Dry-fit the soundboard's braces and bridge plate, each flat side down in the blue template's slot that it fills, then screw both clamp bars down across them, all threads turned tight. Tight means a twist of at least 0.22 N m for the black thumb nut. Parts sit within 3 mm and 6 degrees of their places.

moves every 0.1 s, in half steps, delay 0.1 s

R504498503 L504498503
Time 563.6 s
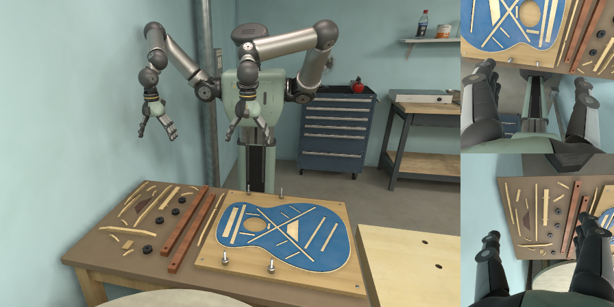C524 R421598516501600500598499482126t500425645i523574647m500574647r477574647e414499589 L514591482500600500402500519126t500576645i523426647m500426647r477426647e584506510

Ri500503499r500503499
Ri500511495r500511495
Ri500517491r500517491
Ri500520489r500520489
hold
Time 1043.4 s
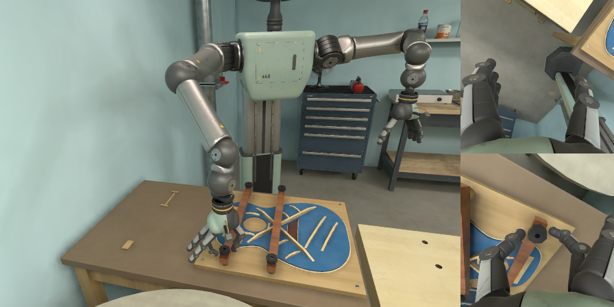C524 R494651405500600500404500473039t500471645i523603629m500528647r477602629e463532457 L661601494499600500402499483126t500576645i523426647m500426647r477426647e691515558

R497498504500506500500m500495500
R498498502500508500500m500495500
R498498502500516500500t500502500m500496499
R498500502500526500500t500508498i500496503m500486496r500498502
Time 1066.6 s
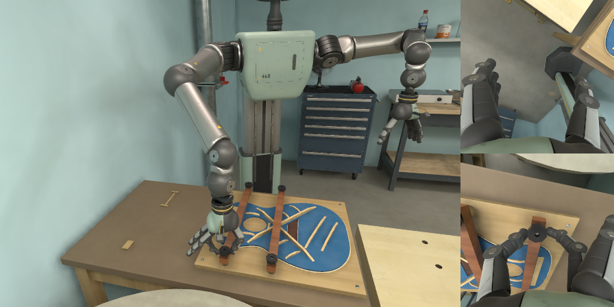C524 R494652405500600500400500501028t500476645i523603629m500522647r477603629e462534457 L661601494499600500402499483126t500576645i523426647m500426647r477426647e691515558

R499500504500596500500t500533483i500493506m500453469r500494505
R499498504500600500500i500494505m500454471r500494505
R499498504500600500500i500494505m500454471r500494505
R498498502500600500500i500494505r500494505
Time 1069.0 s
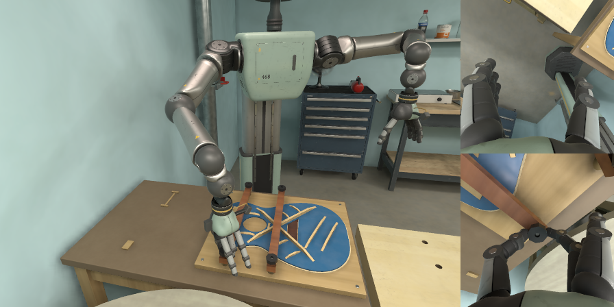C524 R494652405501600500555500416024t500478644i523587641m500520646r477586642e458558465 L661601494499600500402499483126t500576645i523426647m500426647r477426647e691515558

hold
R499496504500526500500
R498496502500546500500
R498496502500534500500
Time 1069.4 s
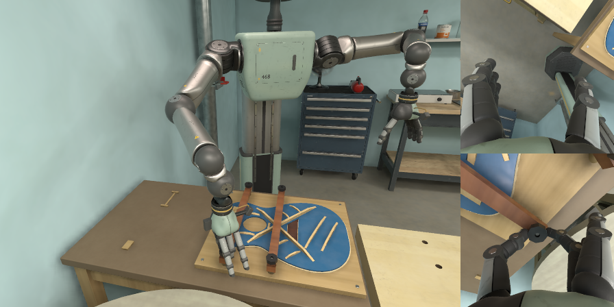C524 R494652405501600500541499409025t500478644i523587641m500521646r477586642e458559466 L661601494499600500402499483126t500576645i523426647m500426647r477426647e691515558

hold
R500496502500506500500
hold
Rt500525489m500463480
Rt500509497m500486495
Rt500499500m500500501
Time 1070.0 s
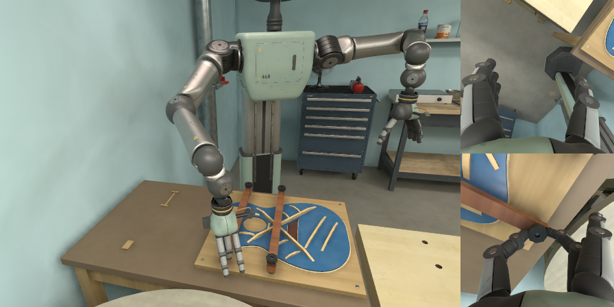C524 R494652405501600500533500406025t500478644i523587641m500521646r477586642e458559466 L661601494499600500402499483126t500576645i523426647m500426647r477426647e691515558

hold
R498498502t500499500m500500499
Rm500500499
Rt500498500m500502499
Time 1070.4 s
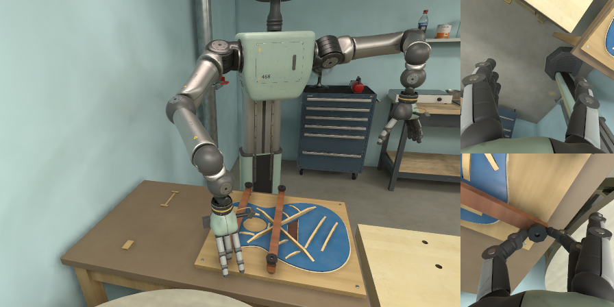C524 R494651405501600500532500405030t500475645i523587641m500523647r477586642e458559466 L661601494499600500402499483126t500576645i523426647m500426647r477426647e691515558

Rt500495500i500505497m500505500r500505496
Rt500494500i500508494m500505500r500508494
Ri500511492r500512491
Rt500498500i500510492m500501500r500512491
Ri500508493r500509493
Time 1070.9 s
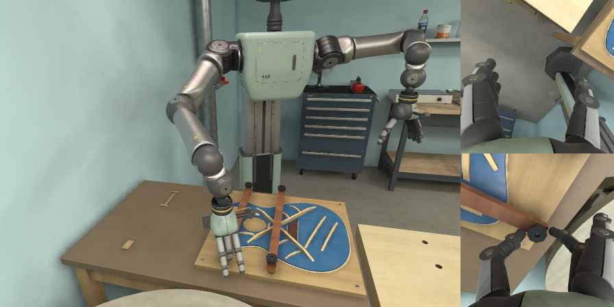C524 R494652405501600500531500405040t500470645i523593637m500528646r477593637e458559466 L661601494499600500402499483126t500576645i523426647m500426647r477426647e691515558

Ri500505496
Rr500503497
hold
R499496504i500504496
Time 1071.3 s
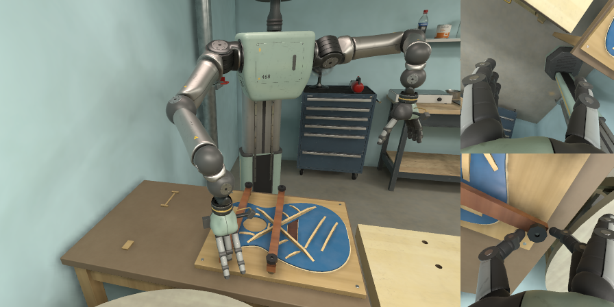C524 R494652405501600500531500405040t500470645i523599632m500528646r477601630e458559466 L661601494499600500402499483126t500576645i523426647m500426647r477426647e691515558

R498486502i500503497e501486494
R498474502e497474490
R498460502i500504497e491466489
R496454502e489466491
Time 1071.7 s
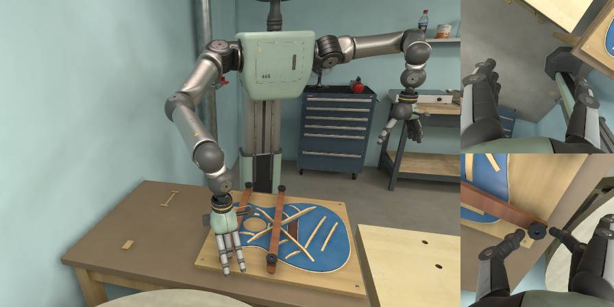C524 R494649405501600500531500405040t500470645i523600631m500528646r477602629e457556465 L661601494499600500402499483126t500576645i523426647m500426647r477426647e691515558

R498452502i500503497e491464491
R498460502i500501499e497468490
R498470502e501472490
R500480502e503482494
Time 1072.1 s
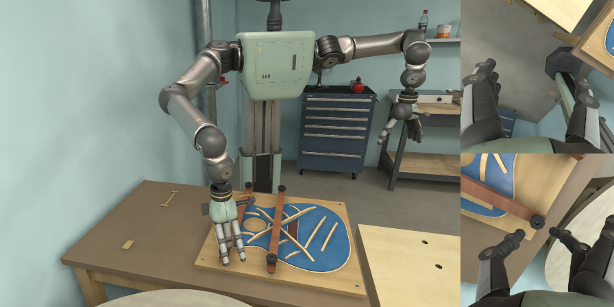C524 R494639405501600500531500405040t500470645i523603628m500528646r477602629e454547463 L661601494499600500402499483126t500576645i523426647m500426647r477426647e691515558

R498488502
hold
hold
hold
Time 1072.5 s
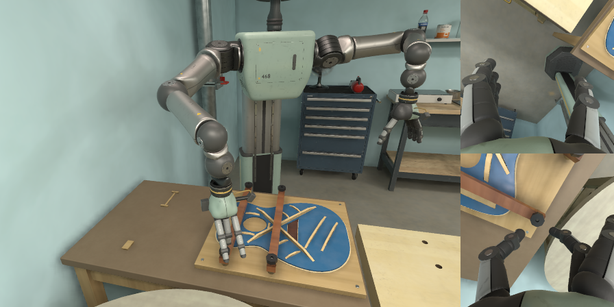C524 R494637405501600500531500405040t500470645i523603629m500528646r477602629e453546463 L661601494499600500402499483126t500576645i523426647m500426647r477426647e691515558

hold
hold
hold
hold
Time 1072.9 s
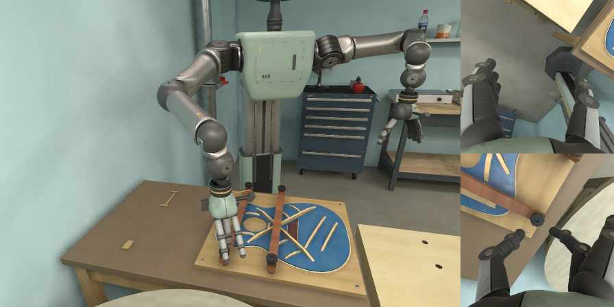C524 R494637405501600500531500405040t500470645i523603629m500528646r477602629e454546463 L661601494499600500402499483126t500576645i523426647m500426647r477426647e691515558

hold
hold
hold
hold
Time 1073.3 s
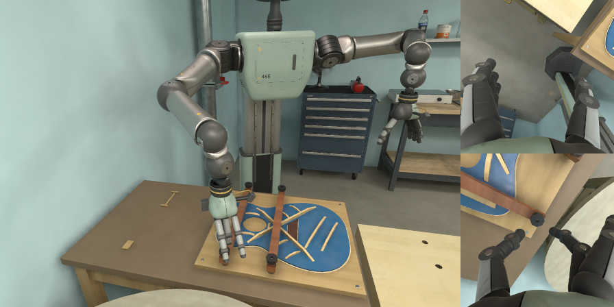C524 R494637405501600500531500405040t500470645i523603629m500528646r477602629e454546463 L661601494499600500402499483126t500576645i523426647m500426647r477426647e691515558

done
